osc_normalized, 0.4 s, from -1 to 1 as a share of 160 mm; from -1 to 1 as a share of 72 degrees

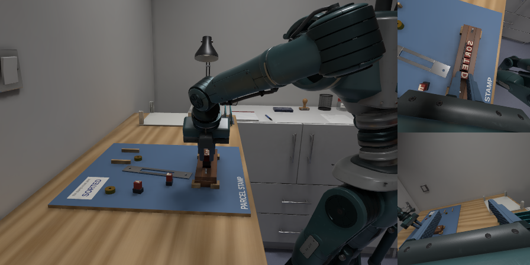R 400 -2 318, 49 87 -7, 87 -49 -4, 110. L 180 438 76, 40 -27 -88, -56 -83 0, 15. Base. Camera -451 830 363, 83 -48 -29, -50 -87 1

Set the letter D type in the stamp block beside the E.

[0.000, 0.000, 0.000, 0.000, 0.000, 0.000, -1.00, 0.004, -0.006, -0.008, 0.000, 0.000, 0.000, 0.80, 0.000, 0.000, 0.000]
